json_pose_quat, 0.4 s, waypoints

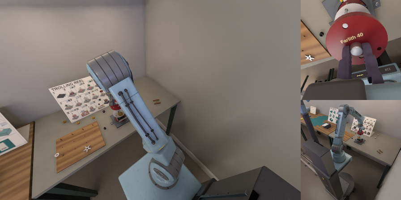R 559 30 991, 1 0 -100, -20 -98 0, 18. Base. Camera 5 135 1512, 57 -44 -70, -61 -79 0
{"arm": {"position": [0.559, 0.030, 0.991], "rotation": [0.001, -0.995, 0.103, -0.003], "gripper": 0.018}, "base": [0.000, 0.000, 0.000]}

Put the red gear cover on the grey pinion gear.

{"arm": {"position": [0.557, 0.034, 0.979], "rotation": [0.004, -0.995, 0.103, 0.001], "gripper": 0.009}}
